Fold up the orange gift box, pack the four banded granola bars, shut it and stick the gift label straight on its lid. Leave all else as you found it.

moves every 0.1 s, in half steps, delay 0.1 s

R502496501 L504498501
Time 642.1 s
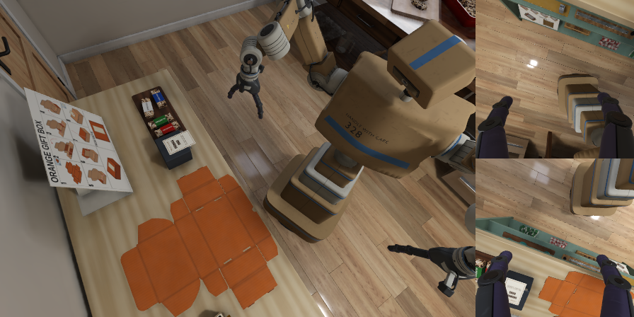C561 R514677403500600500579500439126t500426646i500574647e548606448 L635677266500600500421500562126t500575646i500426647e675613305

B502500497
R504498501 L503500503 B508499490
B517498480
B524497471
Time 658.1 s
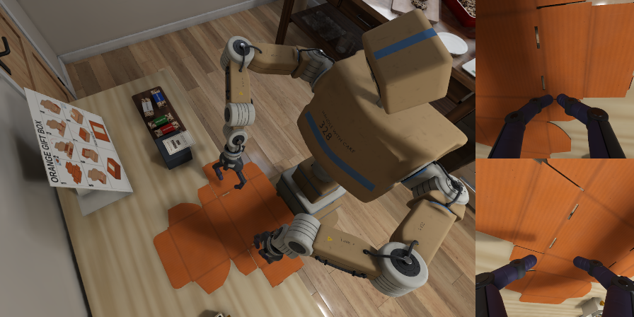C561 R506714339493594466591493460047t500468637i500531638e505628413 L529720286480598507550516415004t500511646i500490646e591639262

R593488511501430531500t500499495i500503496 L494510587518502505500
R591488512501432531500t500504498i500496498 L497522563512502505500
R591490512501432531500t500510497i500487495 L500526537
R595490510501430533500t500500499i500501500e527470457 L501516518502500501500
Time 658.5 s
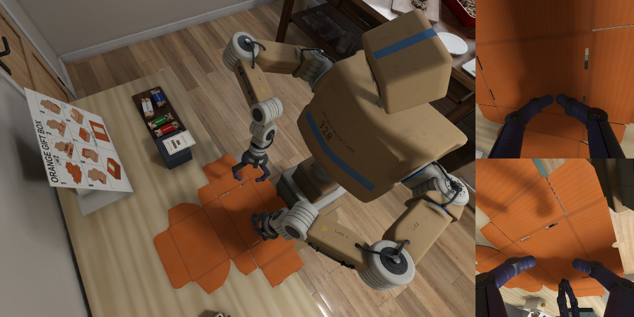C561 R525711341488592462598517511045t500468633i500530631e509623408 L528724302477596518548527416004t500510646i500490646e589645264

R574490510501444527500t500497499i500506502
R541494507500470515500
Ri500504501
hold
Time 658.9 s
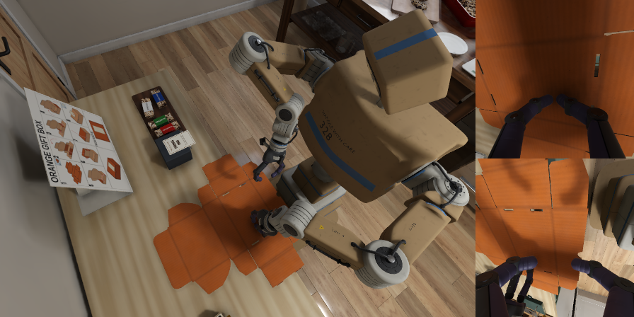C561 R537710343487590458585532541048t500467632i500532632e513619402 L528725303477596518548527417004t500510646i500490646e589645264

hold
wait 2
L502496501
hold
hold
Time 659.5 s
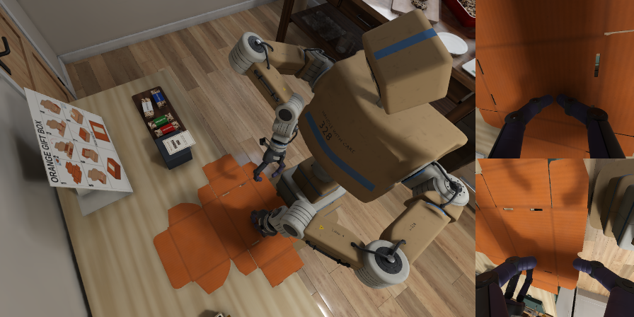C561 R537710343487590458586531541049t500467632i500533632e512619403 L528725303477596518548527417004t500510646i500490646e589645264

R531530493497502505500 L504504499
R556564484495502510500 L504512499
R553576483495502510500 L505518496
R534574486496502507500 L505516496
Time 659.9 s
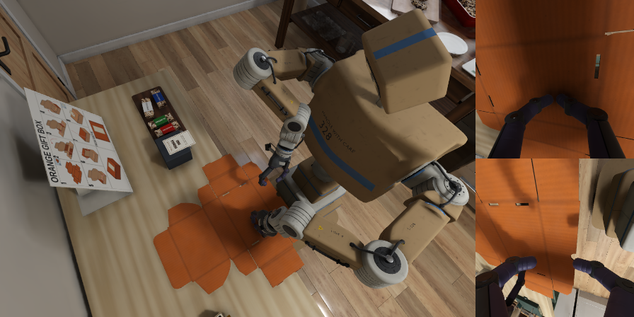C561 R545722340482588456585537539049t500467632i500533632e519627387 L528727303477596518548527417001t500508645i500490646e589646264

R505564488 L504522499t500503502
R482548487 L502524501t500506503
R471514487e479516521 L501522504t500509505
R471480487e484482525 L501522504t500511506
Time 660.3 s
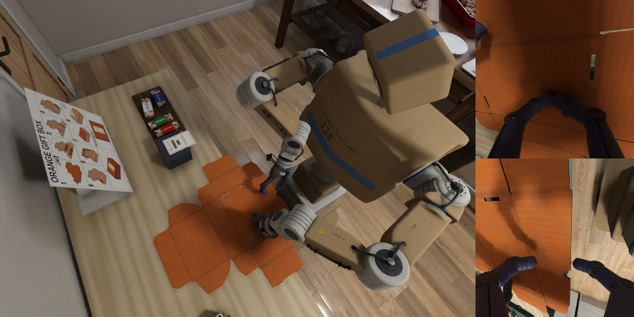C561 R543732337481587455584538538050t500467632i500533632e518637384 L528728302477595518548528417000t500503642i500489646e589647263

R473456485498500501500e489466526 Lt500507504i500504499
R475450484i500498499e489462528 Lt500503502i500509497
R470448484 Lt500499500i500514494
R467450478i500492498 Lt500498500i500516493
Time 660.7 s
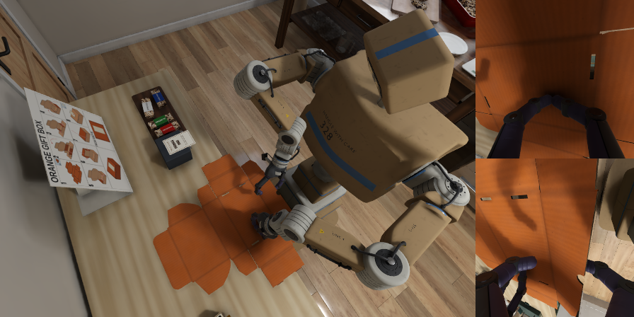C561 R538723333480587455584539538056t500467632i500540633e516629390 L528728302476595519548528417000t500503641i500490645e589648263

R461458474i500490498 Lt500496499i500518492
R456468471i500489497 Lt500494498i500521490
R451482468i500488498 Lt500494498i500522490
R449496469i500489498
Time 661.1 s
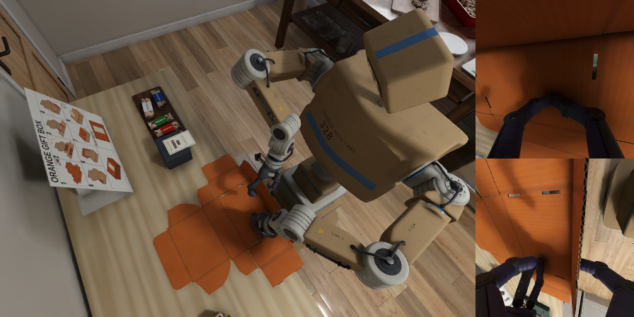C561 R529717328481587455584538538052t500467632i500536632e513627395 L528728302476595519548529417000t500502641i500491644e589648263

R450510471i500490498
R455518475
R470514484i500490498 Li500521490
R490504501i500492499
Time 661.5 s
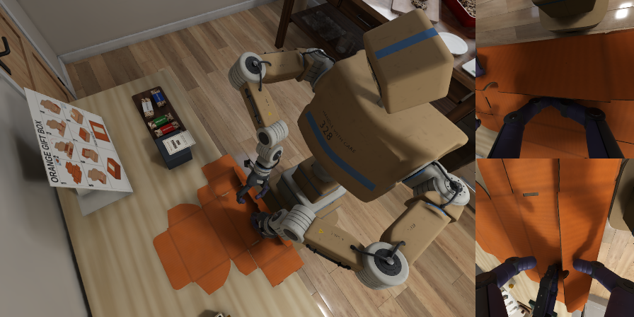C561 R521719322481587455584538538048t500467632i500532630e512631395 L528728302476595519548529417000t500502641i500491644e590648263

R512488536i500494500e495486518
R525482572i500495501e490470538 Li500521491
R518492593i500499502
R503506599i500501502
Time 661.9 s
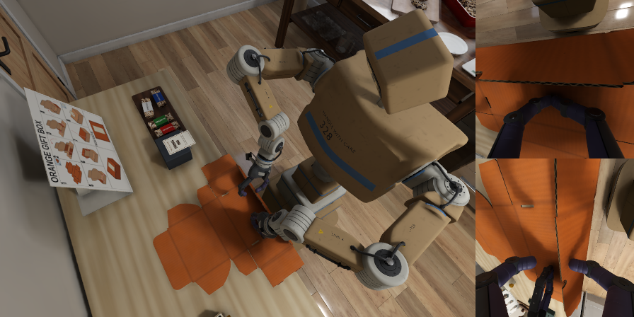C561 R524717335480587454584539537043t500467632i500527631e509627403 L528728302476595519548529417000t500501641i500491644e590648263

R488514597i500502501 Lt500495498
R478518590501500498500i500503501 Li500520491
R469514575505498495500i500504500
R465508560505494496500i500504500
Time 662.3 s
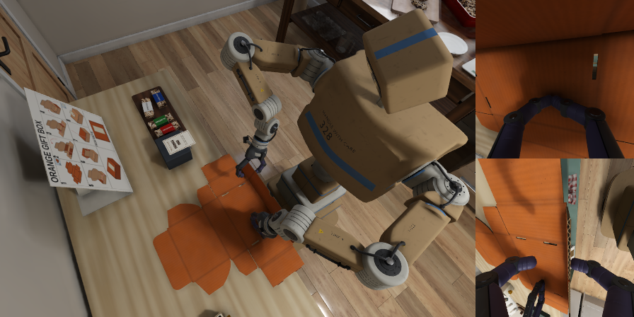C561 R519721354482587455585537538046t500467632i500530632e503631422 L528728302476595519548529417000t500502641i500491644e590648263

R466500535505480503500
R473494508508462512500i500502500e500498535
R479486483509444523500e502490508 Li500521491
R484482467506432529500e504488491
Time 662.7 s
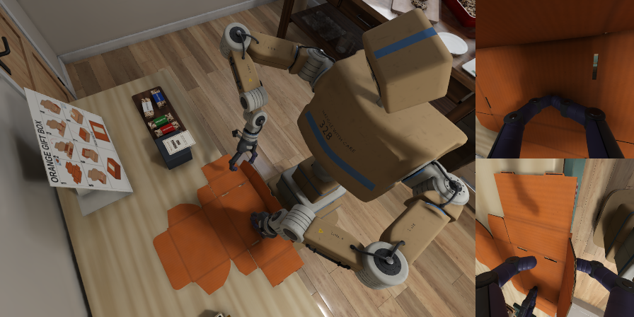C561 R513720357487588455569541560050t500467632i500533632e503631432 L528728302476595519548528417000t500502641i500491644e590648263

R493482462507428531500
R504484462507428531500
R509486460507428531500
R514488461507426531500i500498499
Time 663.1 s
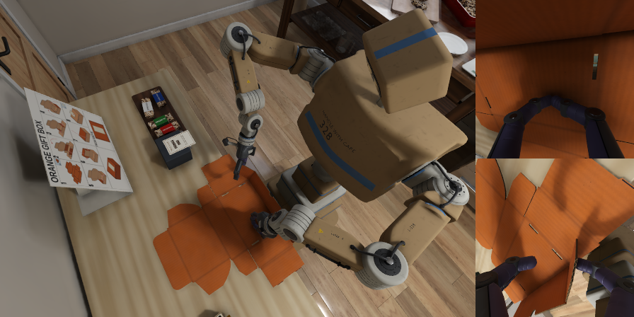C561 R512718349491588454518547586051t500467632i500535632e503629426 L528728302476595519548528417000t500502641i500491644e590648263

R519492463507426531500
R524494466504428530500i500497499e509484464
R529494463505434526500
R535496457505442519500
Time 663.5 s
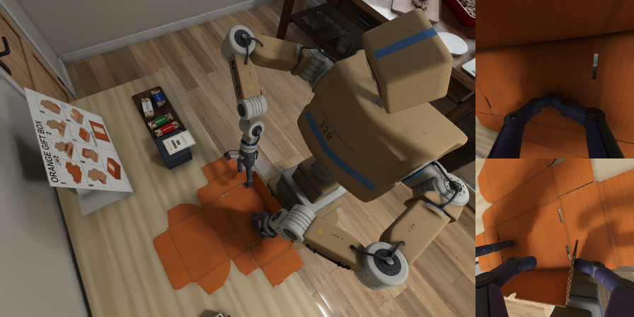C561 R517717341497589455462540583050t500467632i500534632e505625418 L528728302476595519548528417000t500502641i500491644e590648263

R543500454504460507500
R550502457503478495500
R557506467501490489500
R559508479501496487500i500498500
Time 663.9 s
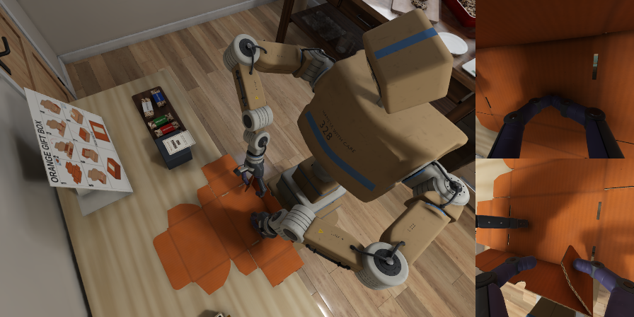C561 R527718332506590457445539574049t500467632i500533632e508626407 L528728302476595519548529417000t500502641i500491644e590648263

R537504491501500489500
R516502498501500496500
hold
hold
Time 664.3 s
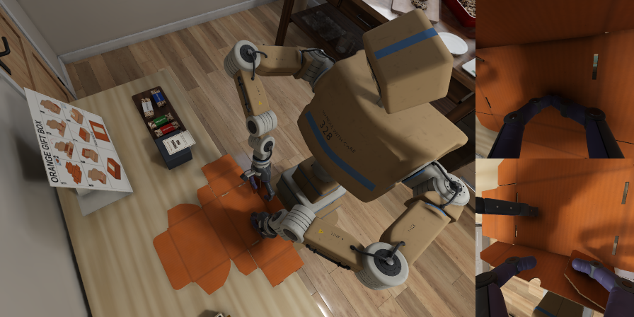C561 R532719331510590458446541574048t500467632i500531632e508628405 L528728302476595519548529417000t500502641i500491644e590648263

hold
hold
Ri500501500
hold
Li500520491
Ri500501501
Ri500501501
Ri500502501 Li500521491
hold
R500498500i500501500
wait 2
